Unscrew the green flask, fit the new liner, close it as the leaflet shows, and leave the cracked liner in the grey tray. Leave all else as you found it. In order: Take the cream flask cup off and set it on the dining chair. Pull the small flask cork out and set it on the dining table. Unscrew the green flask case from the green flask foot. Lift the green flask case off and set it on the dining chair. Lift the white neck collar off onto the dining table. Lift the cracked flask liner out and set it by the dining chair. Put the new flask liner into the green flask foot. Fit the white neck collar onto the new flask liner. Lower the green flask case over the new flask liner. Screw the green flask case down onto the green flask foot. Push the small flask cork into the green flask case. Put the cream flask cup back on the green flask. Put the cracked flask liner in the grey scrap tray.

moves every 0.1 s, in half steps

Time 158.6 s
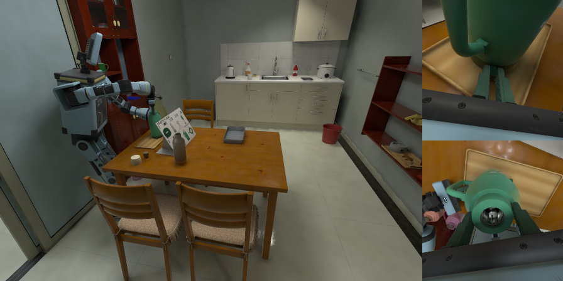C526 R364644694500600499515499401064e342569623 L360698709519546413402499479011e278645756

R502502502502606502500
R502502500502606500500
R500502500502608500500
R500502500502602500500e495484505
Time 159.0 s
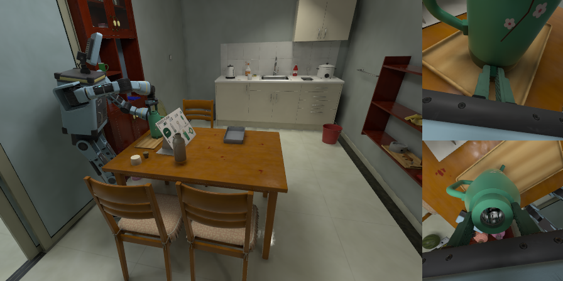C526 R364644694500600500438500421064e341567624 L360698709519546413402500479011e278645756

R502502500500578500500
R502502500500550500500
R500502500500526498500
hold
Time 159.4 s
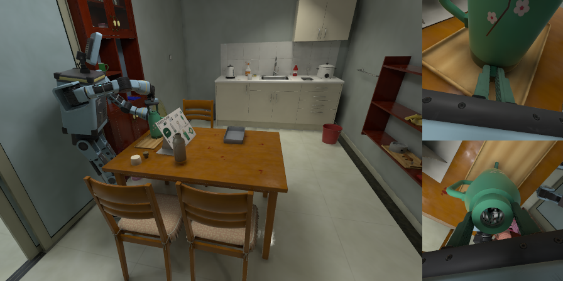C526 R364644695499600500418500443064e340565625 L360698710517547413402500480011e279644756

hold
R504502499500508498522
hold
hold
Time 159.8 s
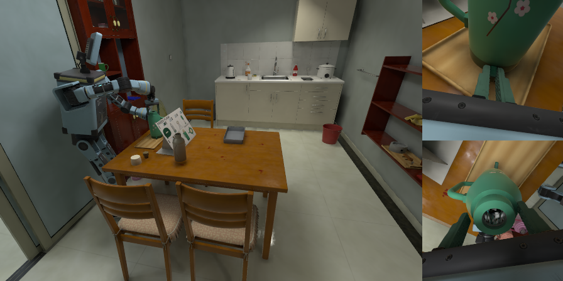C526 R364645694500600500417500445086e340565625 L360698709518547413402500479011e278645756

hold
R502496500500500500504
R502476500
R500452500
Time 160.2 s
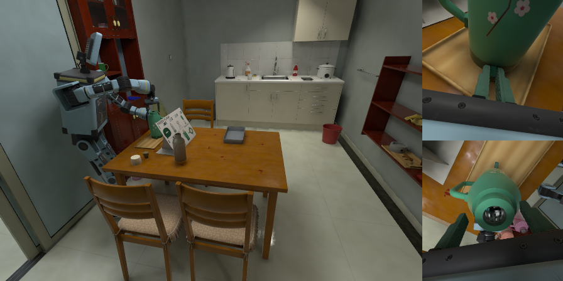C526 R364641694500600500416500445090e340564625 L360698709518547413402500479011e278645756

R498424500500494498500
R500410500501486496482
R502416490499476494500
R500442476497468491500
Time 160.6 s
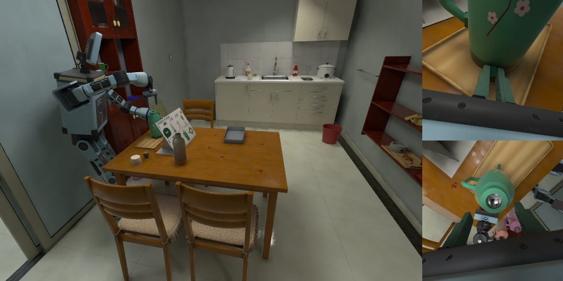C526 R364623693504600500425503434072e339554621 L360698709518547413402500479011e278645756

R500482451498466489500
R499516431500464490500
R497536418500464490500
R498542415500464490500
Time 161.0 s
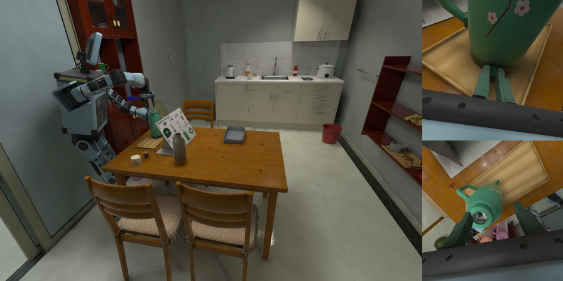C526 R364627677512599502446508416072e341551606 L360698709518547413402500479011e278645756

R496544416498464489500
R496544416498462489500
R496544416498462489500e495504418
R496544414498464489500e491508419
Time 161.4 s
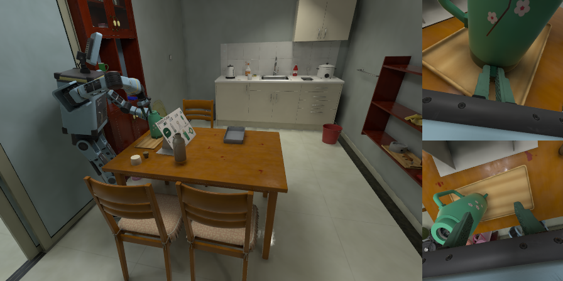C526 R363637659519598505473510404072e341552588 L360698709518547413402500479011e278645756

R498544416500464490500e489514419
R498544415500464490500e484516416
R496546414498464489500e480524415
R496542416498464489500e473542406
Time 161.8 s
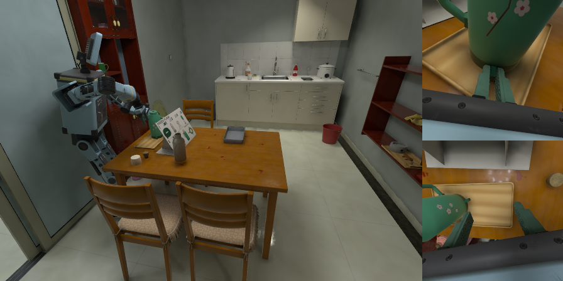C526 R362646640525596511502511401072e337556570 L360698709518547413402500479011e278645756

R496544416498464489500e468562401
R496544414498464489500e456564399
R496544414498464489500e445562402
R496542416500464490500e434558408
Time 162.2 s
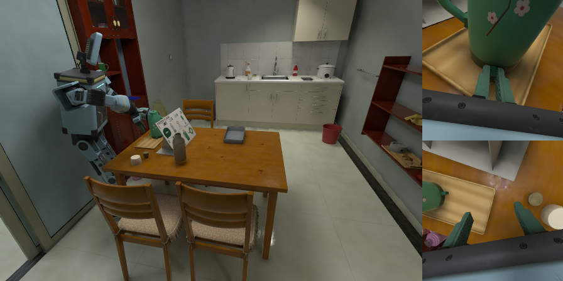C526 R361656622528594517530508405072e328569548 L360698709518547413402500479011e278645756

R494546416500464490500e429554417
R496542416498464488500e423544426
R496544416498464489500e427532439
R495542418500464490500e426528447
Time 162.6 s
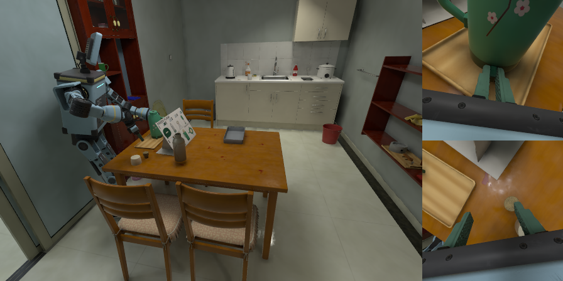C526 R360666603530592525555504417072e312579531 L360698709519546413402500479011e278645756

R497548422500466490500
R501550435498470489500
R508554467499480494500e494522499
R515554496e520526513
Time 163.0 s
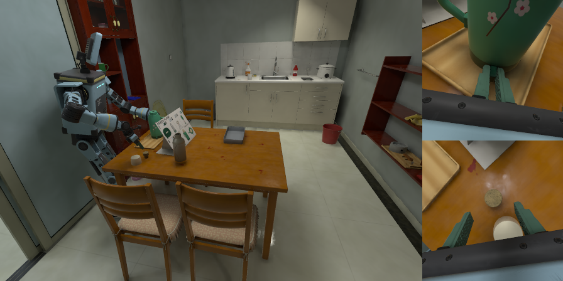C526 R361677592530591530570501429072e303583526 L360698709519547413402500479011e278645756

R511534508500498500500
R505510505
R500500500
hold
